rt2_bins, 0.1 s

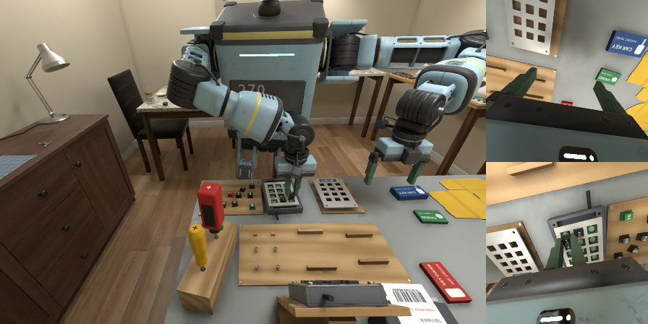R 344 108 53, 0 0 -100, 21 -98 0, 15. L 344 371 127, 1 -1 -100, -17 99 -1, 110. Base. Camera 901 62 510, -83 -16 -53, -17 98 -3

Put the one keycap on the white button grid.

0 128 129 127 128 128 128 226 128 128 128 128 128 128 0 128 128 128
